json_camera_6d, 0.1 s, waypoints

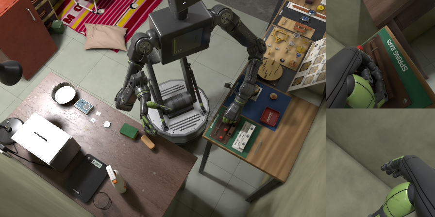R -2 51 1191, 83 52 -21, -56 73 -40, 96, tips 15 -12 123, 21 106 124, 4 106 125, -13 107 122, -28 104 102. L 359 63 1673, -7 51 86, 56 -69 45, 0, tips 18 -40 104, 19 -52 107, 7 -44 71, -10 -40 62, -21 -39 56. Base. Camera 2338, -3 -44 -90
{"right": {"position": [-0.002, 0.051, 1.191], "rotation": [0.055, -0.449, -0.892, -0.556, 0.728, -0.401], "gripper": 0.096, "thumb": [0.015, -0.012, 0.123], "index": [0.021, 0.106, 0.124], "middle": [0.004, 0.106, 0.125], "ring": [-0.013, 0.107, 0.122], "little": [-0.028, 0.104, 0.102]}, "left": {"position": [0.359, 0.063, 1.673], "rotation": [-0.825, -0.511, 0.241, 0.561, -0.692, 0.454], "gripper": 0.000, "thumb": [0.018, -0.040, 0.104], "index": [0.019, -0.052, 0.107], "middle": [0.007, -0.044, 0.071], "ring": [-0.010, -0.040, 0.062], "little": [-0.021, -0.039, 0.056]}, "base": [0.000, 0.000, 0.000]}

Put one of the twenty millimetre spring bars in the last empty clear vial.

{"right": {"position": [-0.002, 0.051, 1.191], "rotation": [0.055, -0.450, -0.891, -0.556, 0.727, -0.402], "gripper": 0.096, "thumb": [0.015, -0.012, 0.123], "index": [0.021, 0.106, 0.124], "middle": [0.004, 0.106, 0.125], "ring": [-0.013, 0.107, 0.122], "little": [-0.028, 0.104, 0.102]}, "left": {"position": [0.359, 0.063, 1.674], "rotation": [-0.825, -0.511, 0.240, 0.561, -0.693, 0.453], "gripper": 0.000, "thumb": [0.019, -0.043, 0.103], "index": [0.020, -0.048, 0.104], "middle": [0.007, -0.044, 0.067], "ring": [-0.010, -0.040, 0.059], "little": [-0.021, -0.039, 0.055]}, "base": [0.000, 0.000, 0.000]}
